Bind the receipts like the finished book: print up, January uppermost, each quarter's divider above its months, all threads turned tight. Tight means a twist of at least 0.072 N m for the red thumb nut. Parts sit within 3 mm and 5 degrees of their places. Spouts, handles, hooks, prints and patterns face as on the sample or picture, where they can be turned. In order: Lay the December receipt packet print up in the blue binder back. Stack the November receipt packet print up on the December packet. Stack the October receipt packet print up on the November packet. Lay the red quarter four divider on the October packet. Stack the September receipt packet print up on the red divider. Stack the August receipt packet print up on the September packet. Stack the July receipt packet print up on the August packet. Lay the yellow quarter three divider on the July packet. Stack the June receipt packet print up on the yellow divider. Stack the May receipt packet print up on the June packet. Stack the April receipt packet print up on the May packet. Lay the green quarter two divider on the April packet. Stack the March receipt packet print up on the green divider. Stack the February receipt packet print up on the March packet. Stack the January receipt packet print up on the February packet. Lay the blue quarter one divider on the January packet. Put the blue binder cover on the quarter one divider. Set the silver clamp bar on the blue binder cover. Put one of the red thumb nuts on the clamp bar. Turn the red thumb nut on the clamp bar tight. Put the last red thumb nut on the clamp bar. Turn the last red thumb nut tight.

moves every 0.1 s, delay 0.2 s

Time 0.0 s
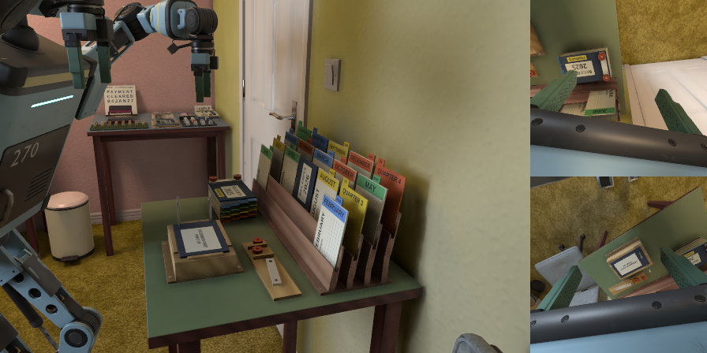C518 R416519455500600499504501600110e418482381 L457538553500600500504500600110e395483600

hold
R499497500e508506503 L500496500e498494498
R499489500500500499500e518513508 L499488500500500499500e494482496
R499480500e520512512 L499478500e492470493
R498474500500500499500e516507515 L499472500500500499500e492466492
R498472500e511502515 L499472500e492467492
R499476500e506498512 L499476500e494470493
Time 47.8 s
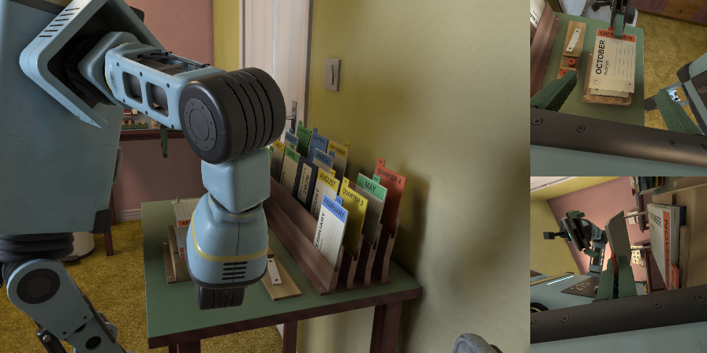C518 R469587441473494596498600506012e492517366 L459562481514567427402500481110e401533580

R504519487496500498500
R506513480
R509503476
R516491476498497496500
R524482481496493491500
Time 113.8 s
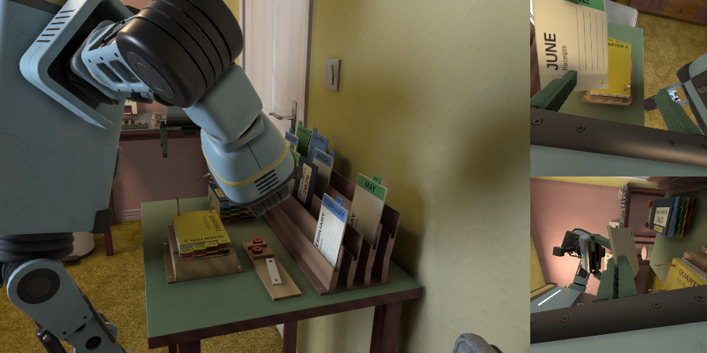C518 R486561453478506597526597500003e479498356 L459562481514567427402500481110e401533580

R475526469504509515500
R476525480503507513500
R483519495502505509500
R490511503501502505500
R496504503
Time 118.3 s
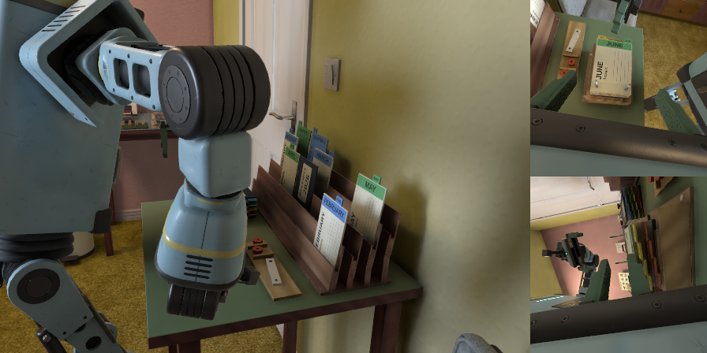C518 R476586429494509599508599491024e484504358 L459562481514567427402500481110e401533580

R517482490489492487500
R519482492489492488500
R520483494490491488500
R521484496490490488500
R522484498490491488500e495475507
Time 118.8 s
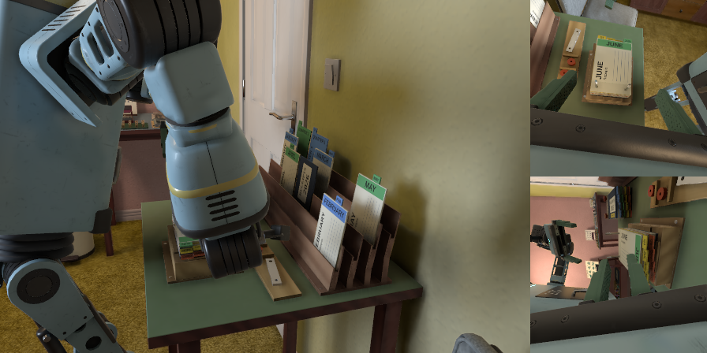C518 R484577423483532593534591475024e473486355 L459562481514567427402500481110e401533580

R523484500490491488500e497477508
R523485501490490488500
R524485502490490489500
R525486503490490489500
R525486504490490488500
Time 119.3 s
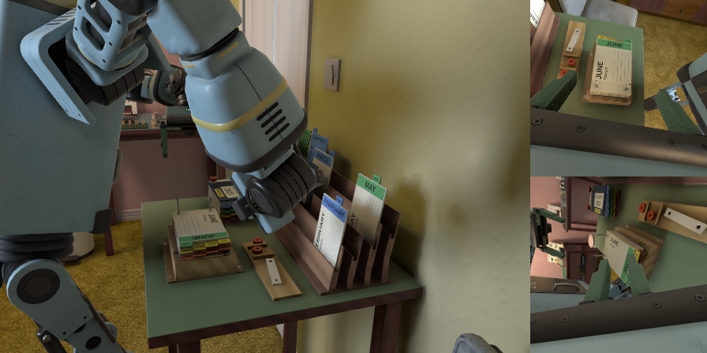C518 R497568422476554580559574467024e472474359 L459562481514567427402500481110e401533580

R525487505491490488500
R525487506491489489500
R526488507490489489500
R526489507490489489500
R526489507491489489500
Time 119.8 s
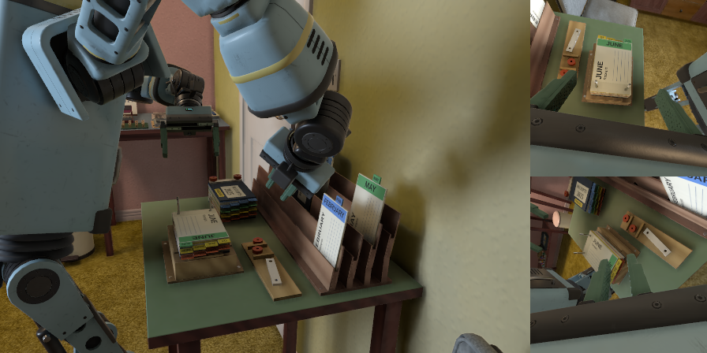C518 R511561425475574563579553470024e475467366 L459562481514567427402500481110e401533580

R526489508491489490500
R526490509490488490500e516491521
R527491509490488490500e516491522
R527492509491487491500e516493522
R527493509491487491500
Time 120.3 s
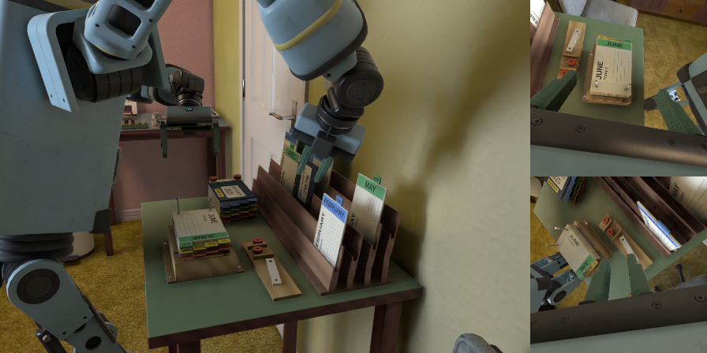C518 R525555429479588542593531482024e483462376 L459562481514567427402500481110e401533580

R528494510491487491500
R528494511491487491500
R528496511491487492500
R528498511490486492500
R528501511490486493500
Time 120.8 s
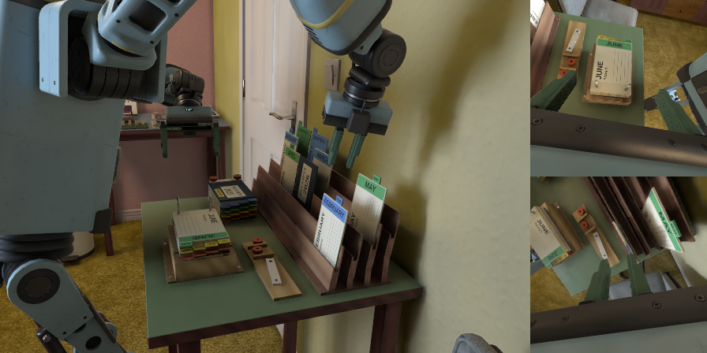C518 R541551435486597521599513503024e492460389 L459562481514567427402500481110e401533580

R528505511491486493500
R526513510492487494500
R521523508494491496500e516510527
R512529505497495498500
R503529501499498499500
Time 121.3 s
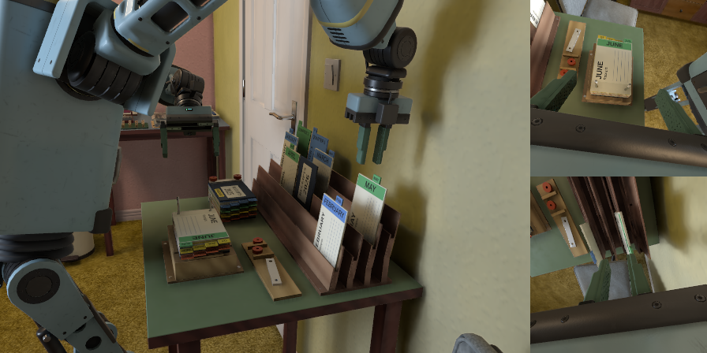C518 R556555441495600501596504527024e502464406 L459562481514567427402500481110e401533580

R498525499
R497519499
R498511500
R499505500
hold
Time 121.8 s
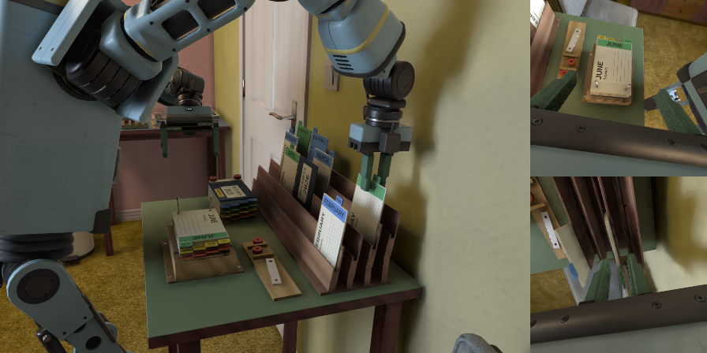C518 R557568441496600499595504530024e506469408 L459562481514567427402500481110e401533580

hold
hold
hold
R500500500500500500476
hold
hold
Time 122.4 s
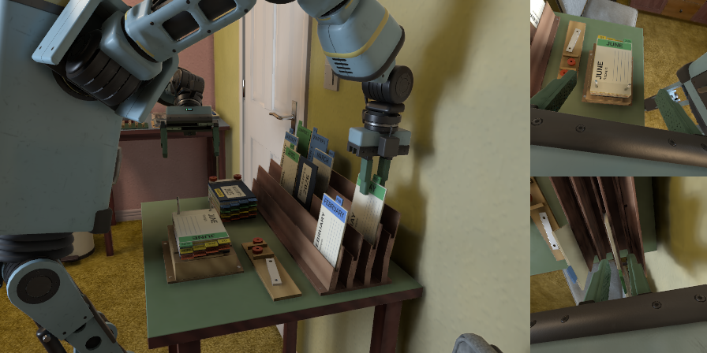C518 R557569441496600499595504530014e506469408 L459562481514567427402500481110e401533580

hold
R500494500
R500484500
R500472500
R499462501
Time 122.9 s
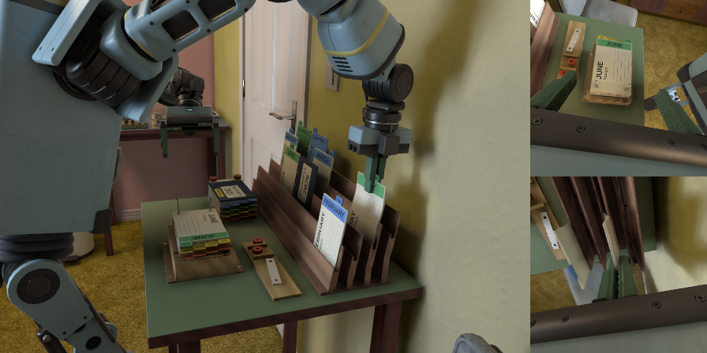C518 R557566441496600499595504529003e505467408 L459562481514567427402500481110e401533580

R497456501502502503500e489491483
R495454502506506507500e491496480
R493457501508508510500
R491461501509508511500
R487466501509509512500
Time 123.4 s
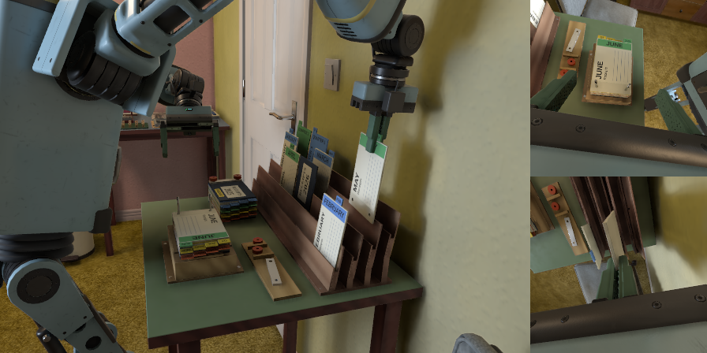C518 R555543442488599507597510523003e499462400 L459562481514567427402500481110e401533580

R482468500509510513500
R477472498509509513500
R472478496509509513500
R468485496509509513500
R466492496508509513500e483504472
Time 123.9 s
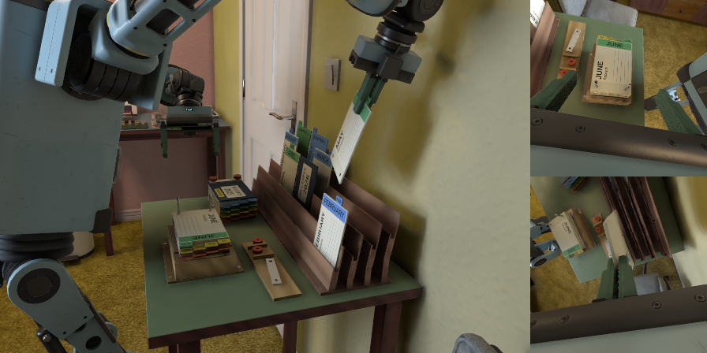C518 R544526441469591528595530508003e494463389 L459562481514567427402500481110e401533580

R465498495508509513500e482506472
R464503495508509513500e482509471
R465508495508509513500e482510473
R466511495508509514500e483508477
R467515495507509514500
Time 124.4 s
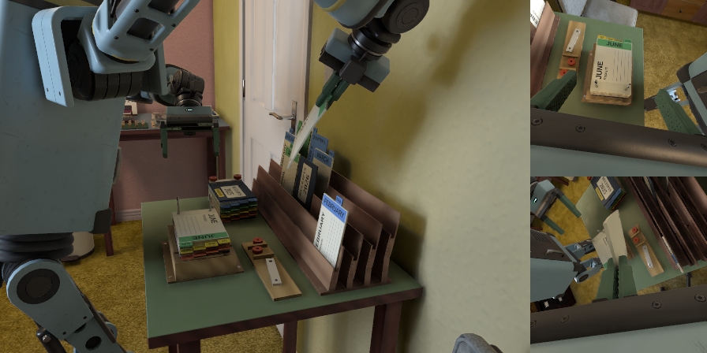C518 R524526438456576549586551498003e484467373 L459562481514567427402500481110e401533580

R469516495507509513500
R469518495507509514500
R470519495507509514500
R472521496506509514500
R472522497506509514500
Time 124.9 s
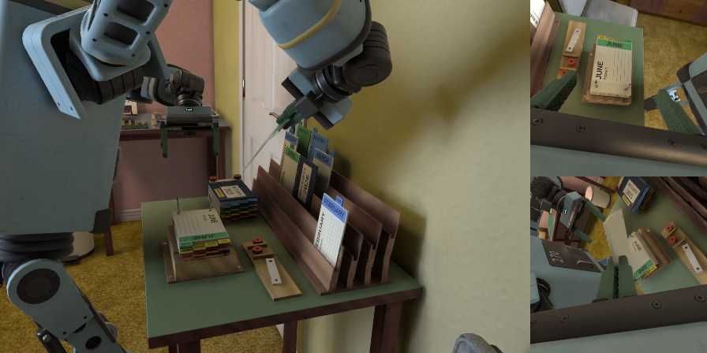C518 R506535436449554567568573493003e476470364 L459562481514567427402500481110e401533580

R472522497506509514500
R474523497506509513500
R475524497507508514500
R475525498507508514500e509512500
R476525499506508514500e512513501
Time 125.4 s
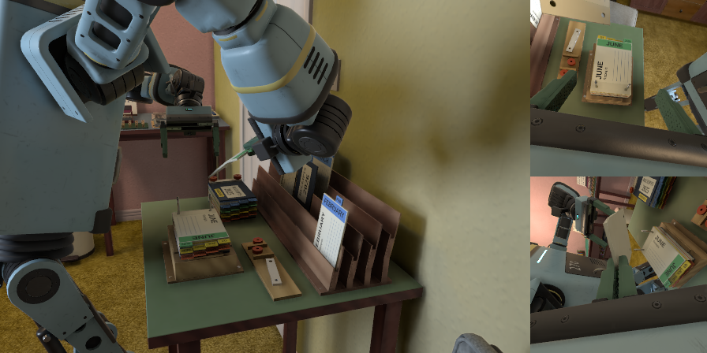C518 R492548434451531581545589493003e475476360 L459562481514567427402500481110e401533580

R477526500505508514500
R478527501505508514500
R478528503506508515500
R480527504506508514500
R482528506506508514500
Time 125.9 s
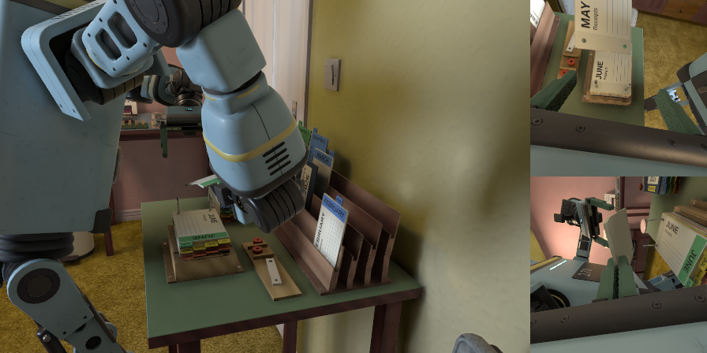C518 R479562435460508591518598499003e482488360 L459562481514567427402500481110e401533580

R487525507505507513500
R491519507503505510500
R495512505502503505500
R498505502501502502500
hold
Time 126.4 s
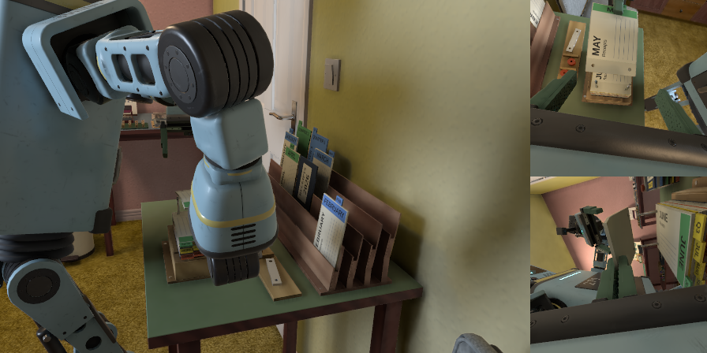C518 R472574438470493595499600507003e489505362 L459562481514567427402500481110e401533580

hold
hold
R495503505
R491507508501500500500
R491509509
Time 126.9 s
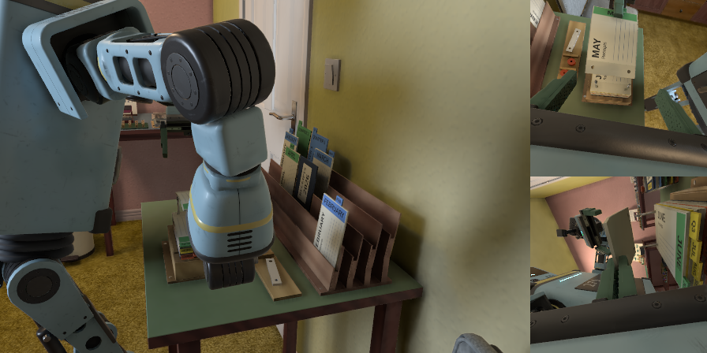C518 R472575439471493595498600507003e489506362 L459562481514567427402500481110e401533580

R494508508
R496507505
R499507502
R499505500
R499503499
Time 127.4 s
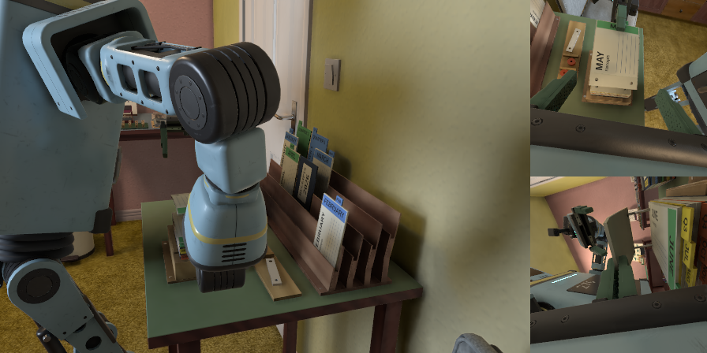C518 R469579442471492595498600508003e490512364 L459562481514567427402500481110e401533580

R500503500
R501503501
R502503501
R502503499
R501503498
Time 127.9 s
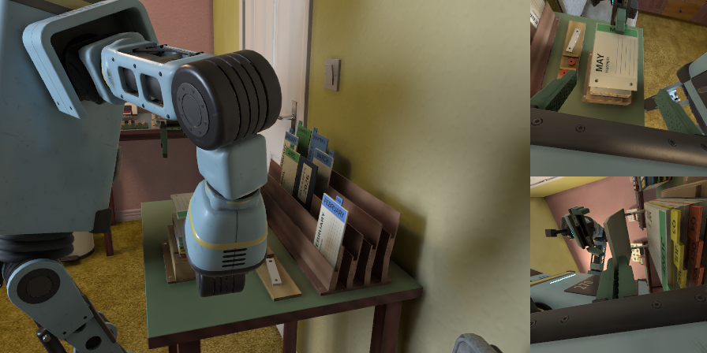C518 R469581442471492595498600508003e491513364 L459562481514567427402500481110e401533580

R499504498
R499508499
R499511500
R500508501
hold
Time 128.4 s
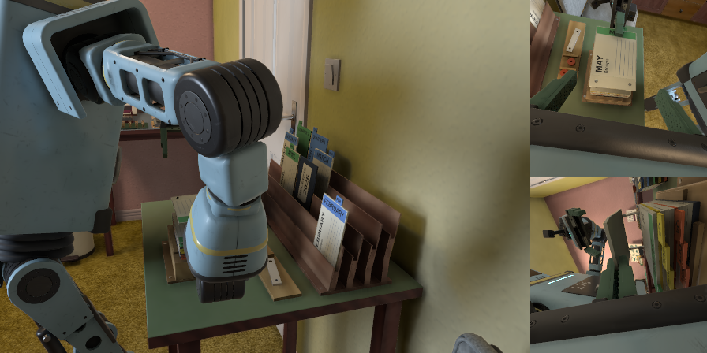C518 R469584442471492595498600508003e491517365 L459562481514567427402500481110e401533580

hold
hold
R500500500500500500521
hold
hold
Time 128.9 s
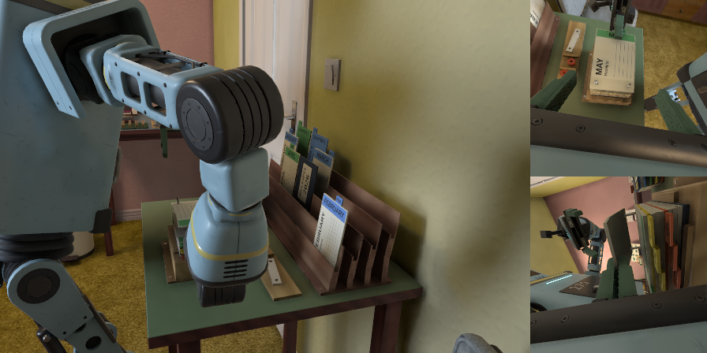C518 R469585442471492595498600508009e491517365 L459562481514567427402500481110e401533580

hold
R500500500498500500500
R500500500493500498500
R501503495492500497500
R503508488495500498500
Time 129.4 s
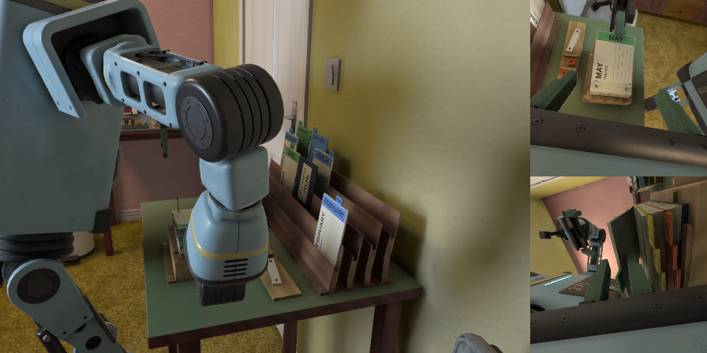C518 R469585442471497596499600503024e491515364 L459562481514567427402500481110e401533580

R506509481
R508505476
R512496483499498498500
R517485499497493493500
R520479516495489489500
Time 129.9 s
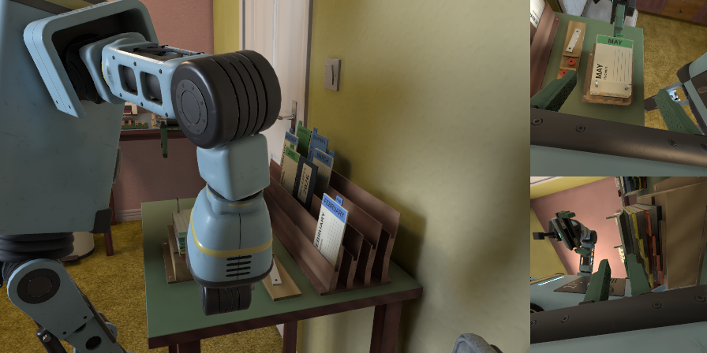C518 R473587433470503595502600498024e490511363 L459562481514567427402500481110e401533580

R520481526494487488500
R520484531495487488500
R520486532495488487500
R519487532494488487500
R517488531494488487500
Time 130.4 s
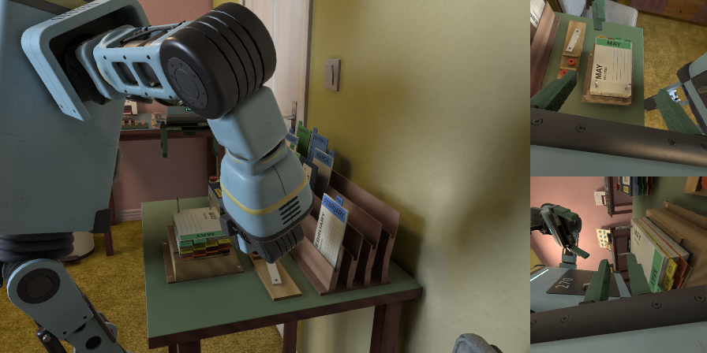C518 R483578446451521585526596491024e489503363 L459562481514567427402500481110e401533580

R516488531494488487500
R516489531494489487500
R516490530494489487500
R515491529494489487500
R515491529494489487500
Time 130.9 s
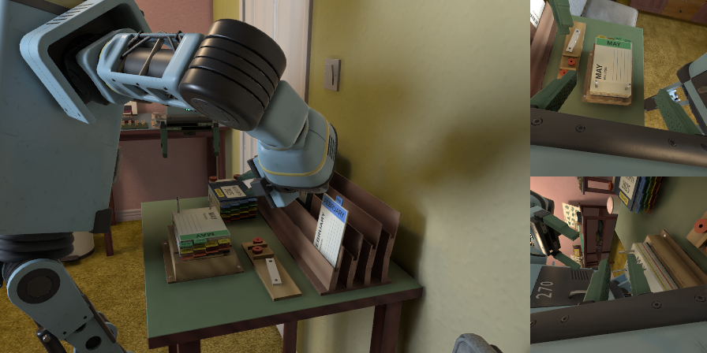C518 R493572463442544568551585489024e494510367 L459562481514567427402500481110e401533580

R515492528494489487500
R515492528493489487500
R514492528493489486500e520520534
R514493528493489486500
R513493527493490486500
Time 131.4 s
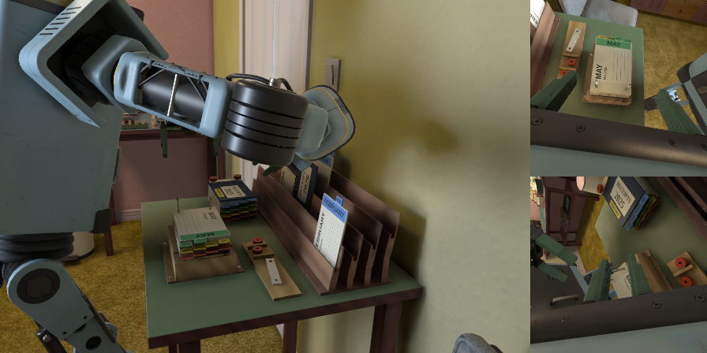C518 R501567479443566549573568494024e504524382 L459562481514567427402500481110e401533580

R513494527494490486500
R513494526494489486500
R512495526493489486500
R512495526493490486500
R512496525494490486500
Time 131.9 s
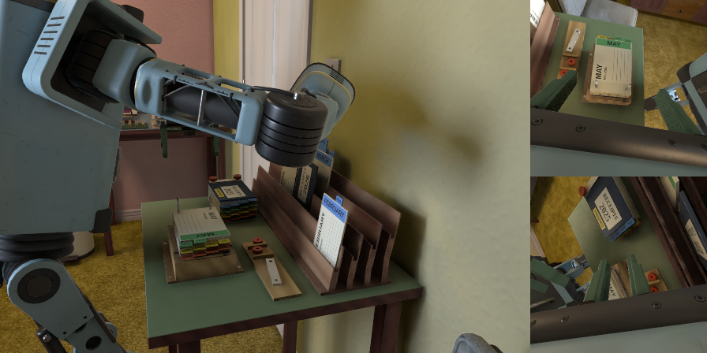C518 R509564494455585528589546503024e513528405 L459562481514567427402500481110e401533580

R512496525494490485500
R512496525493490485500
R512496525493490485500
R512498525494490485500
R512499525494490485500
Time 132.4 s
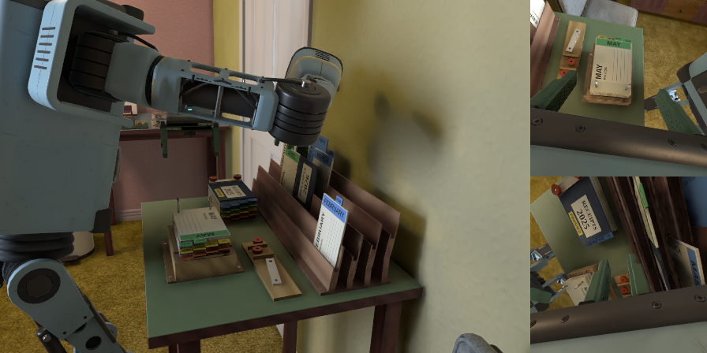C518 R516561508476597510596522517024e516524428 L459562481514567427402500481110e401533580

R512503525495491487500
R513510527496494490500
R509519520497496494500
R502525509
R498525501
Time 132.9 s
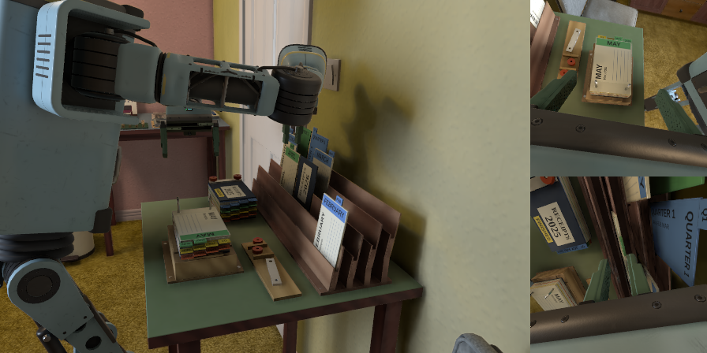C518 R522565521496600498595504530024e514522447 L459562482514567427402500481110e401533580

R497519498
R498512499
hold
hold
hold
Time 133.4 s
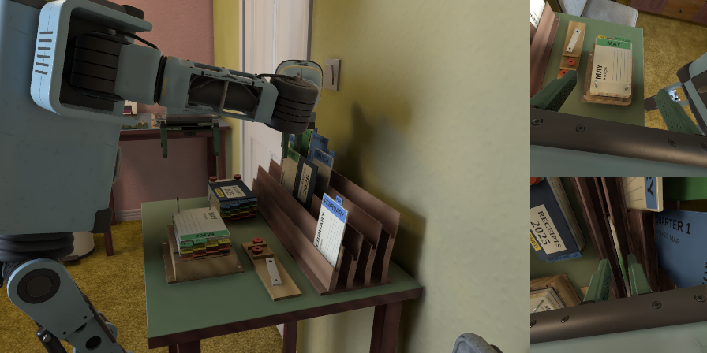C518 R521574521496600499595504530024e513526446 L459562481514567427402500481110e401533580

hold
R500500500500500500476
hold
hold
hold
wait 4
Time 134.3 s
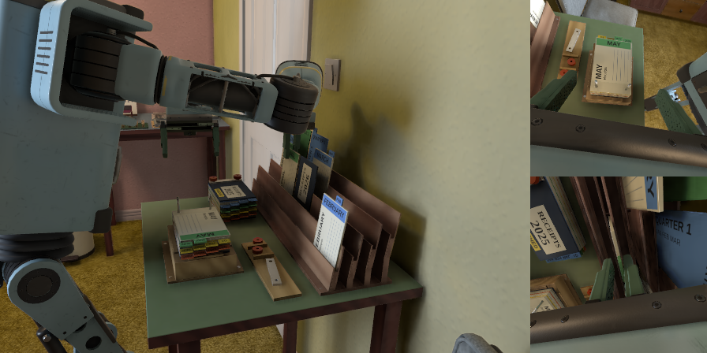C518 R521574521496600499595504530003e513526446 L459562481514567427402500481110e401533580

R500494500
R500483500
R500471500
R500463500
R498460497502503503500
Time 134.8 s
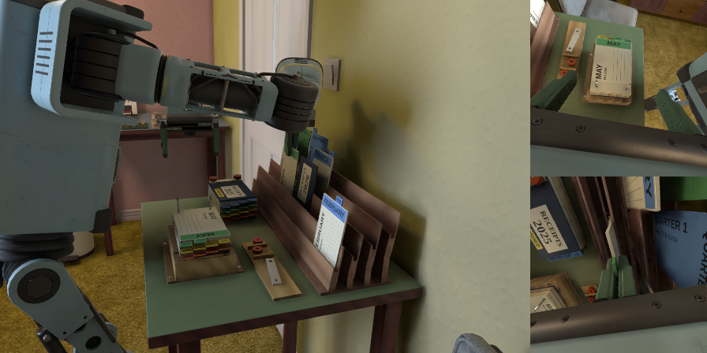C518 R521569521497600499595504530003e514523447 L459562481514567427402500481110e401533580

R495462492505506508500
R494469486506509512500
R492477482507510513500
R490485480507510513500
R488489478507510513500
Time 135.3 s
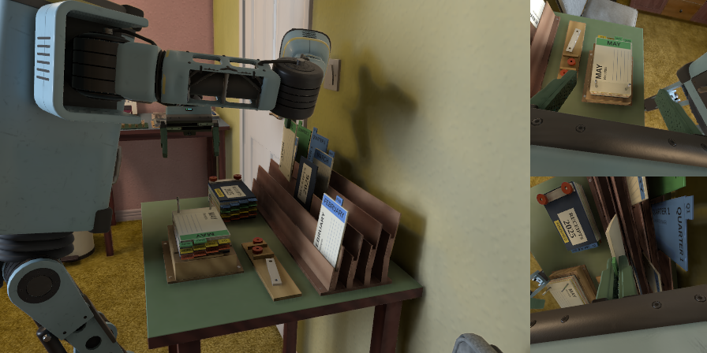C518 R519550517484598507597514520003e516518439 L459562481514567427402500481110e401533580

R488492477507510514500
R488494476507510514500
R487496475507510513500
R487497475507509513500
R487499474507509514500
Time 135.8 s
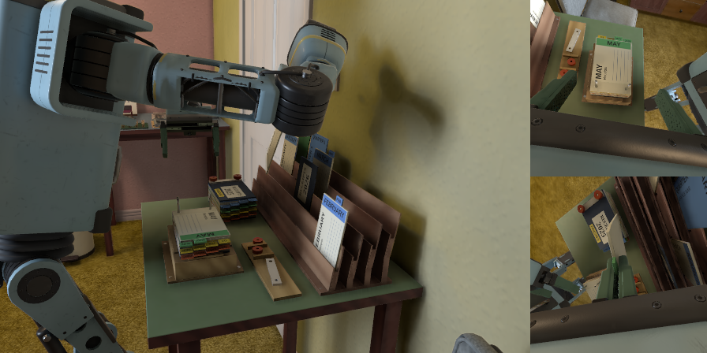C518 R512545505464590526593536505003e516523418 L459562481514567427402500481110e401533580

R486500474507510514500e489501451
R486501474507510513500
R486502473507510513500
R486503473508510513500
R486504472507510513500
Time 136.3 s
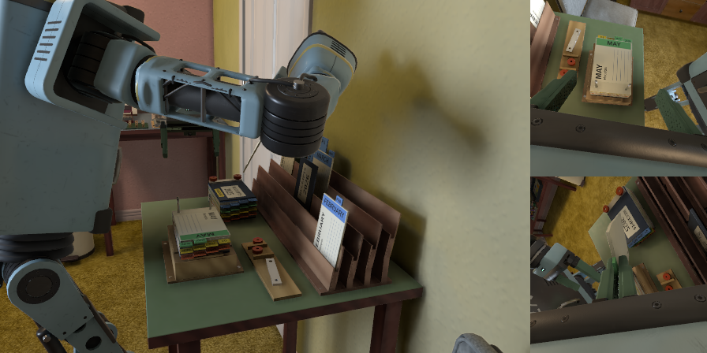C518 R505545490450574546581558495003e509523391 L459562481514567427402500481110e401533580

R485505472507509513500
R485506472507509513500
R485507471507509514500
R484508470507509514500
R484509471507510513500
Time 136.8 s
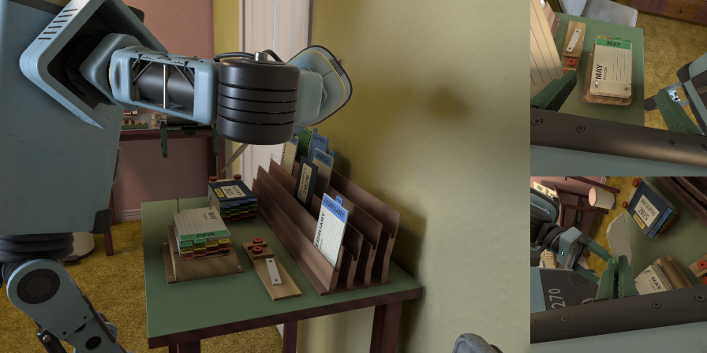C518 R496547475445553565563577490003e495508368 L459562481514567427402500481110e401533580

R484510471506510513500e476473483
R483511470506509513500
R483511469507509513500
R482513469507509514500
R481516470507509514500
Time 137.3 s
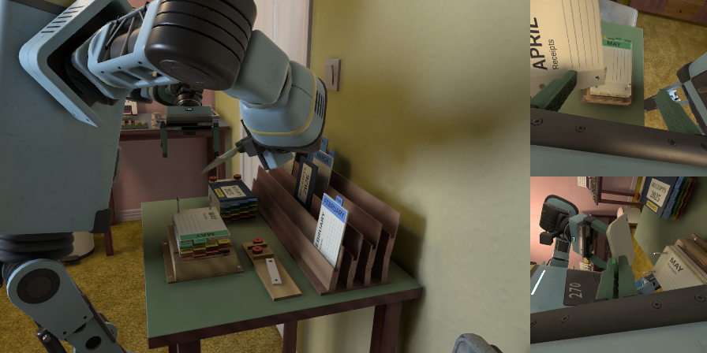C518 R487553458449530580540591491003e482493359 L459562481514567427402500481110e401533580

R481518470507509513500
R481521470507509513500
R481526474506509513500
R481532479506509514500
R486530488506507512500
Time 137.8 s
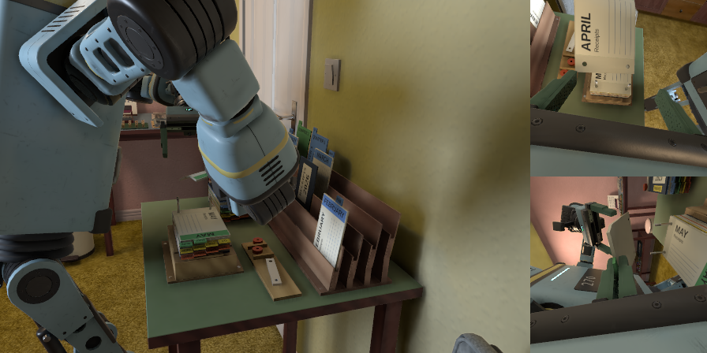C518 R477562441461506592514599499003e480494357 L459562481514567427402500481110e401533580

R493523499504505508500
R498513504501503504500
R499506503
R499501501500500500500
R500500500
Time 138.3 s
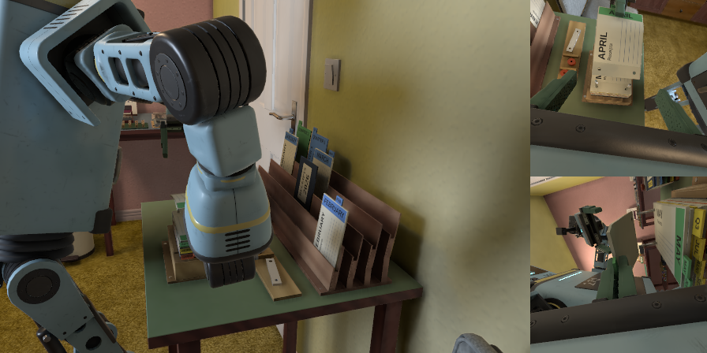C518 R472574438471494595498600506003e486506360 L459562482514567427402500481110e401533580

hold
R500502502502500501500
R499507506504501502500
R499510509504501501500
R499508510
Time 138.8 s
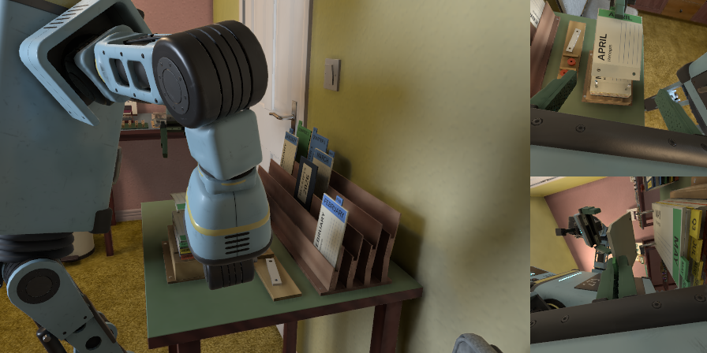C518 R472575439471491595497600508003e488509362 L459562481514567427402500481110e401533580

R498506508501500500500
R499506504
R500506500
R499504499
R499503500
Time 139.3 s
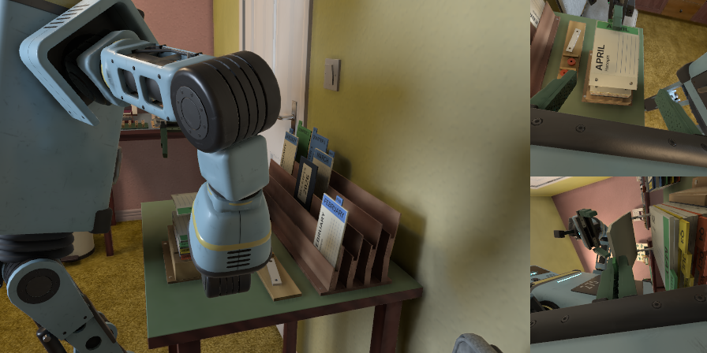C518 R471579442472488595497599512003e491514364 L459562481514567427402500481110e401533580

R500503501
R501503501
R502503500
R502503499
R500503498
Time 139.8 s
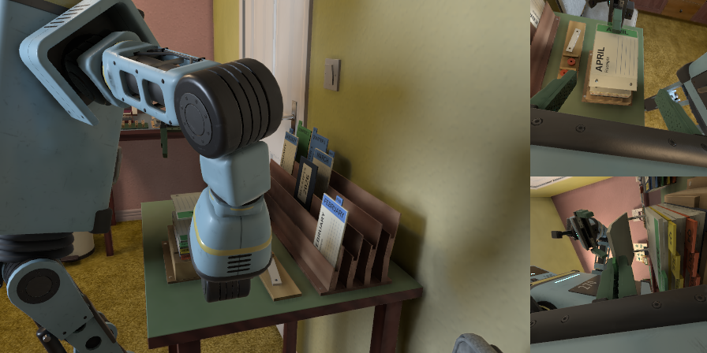C518 R471581443472488595497599512003e491516365 L459562481514567427402500481110e401533580

R499505498
R499510499
R500511500
R500506501
hold
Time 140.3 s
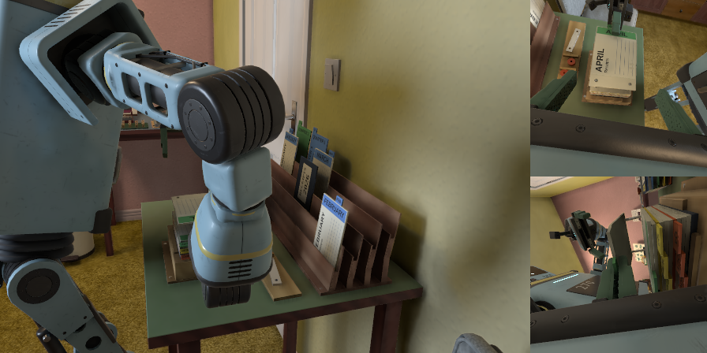C518 R471585442472488595497599512003e492519366 L459562481514567427402500481110e401533580

hold
hold
R500500500500500500521
hold
hold
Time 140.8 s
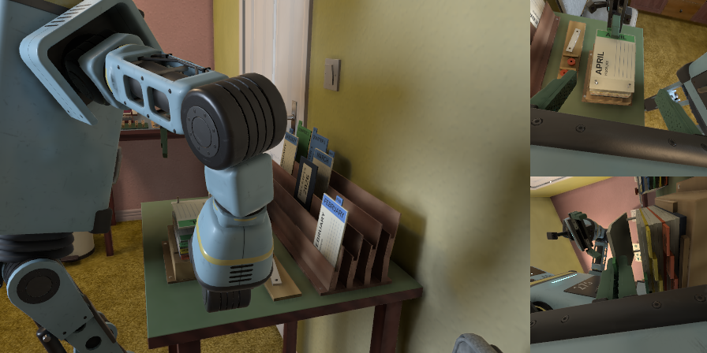C518 R471586442472488595497599512006e492519367 L459562481514567427402500481110e401533580

hold
R500500500498500500500
R500500500493500498500
R501502496491500497500
R503505490492500498500
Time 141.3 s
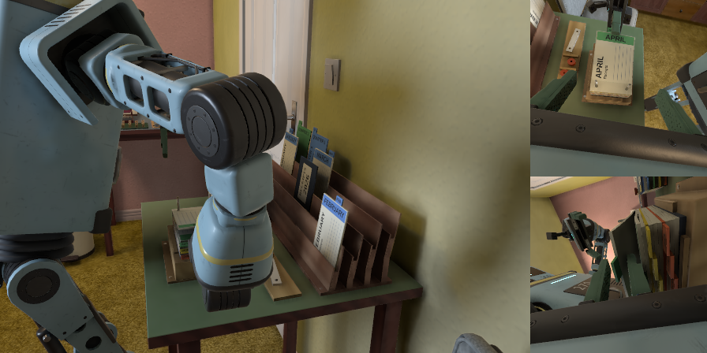C518 R471586442472491595497600509024e492517365 L459562481514567427402500481110e401533580

R505505484495500498500
R508503477
R511496481499498497500
R516486493499495493500
R520480509499492488500
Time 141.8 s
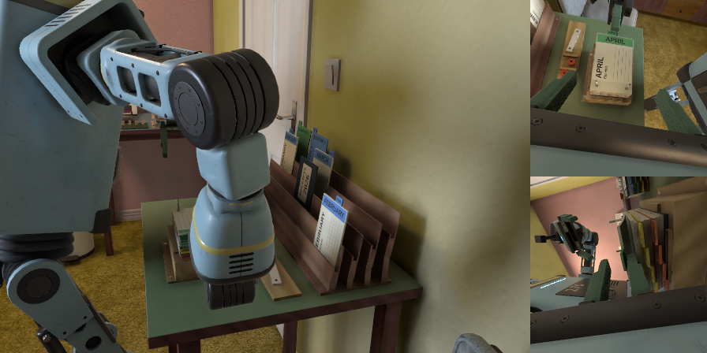C518 R474587434471502596501600498024e489511362 L459562481514567427402500481110e401533580

R521479522498490486500
R520480530497490485500
R520481533497490485500e497497498
R519482534498490485500
R519483535498490484500
